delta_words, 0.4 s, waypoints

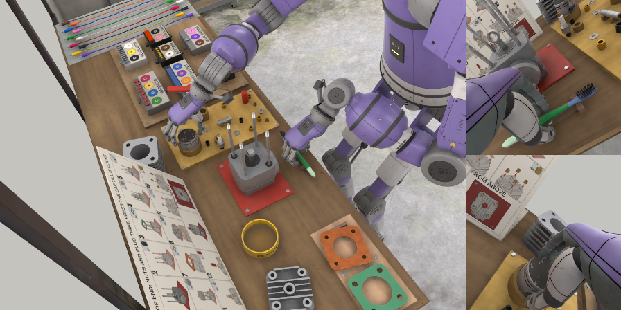R -227 834 697, -11 99 -5, -89 -12 -44, 65, tips 15 7 124, 24 86 125, 6 87 125, -10 40 66. L 87 880 643, 0 100 0, 90 0 44, 26, tips 15 -26 124, 21 -66 125, 4 -67 125, -12 -67 122. Base. Camera 891, -9 80 59, 99 11 0

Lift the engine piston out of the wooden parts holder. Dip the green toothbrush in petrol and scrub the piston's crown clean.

R right 0 close 15t500507500i500492500m500492500r500500500 L right 0 close 12t500494501i500508500m500507501r500508500 B500500500
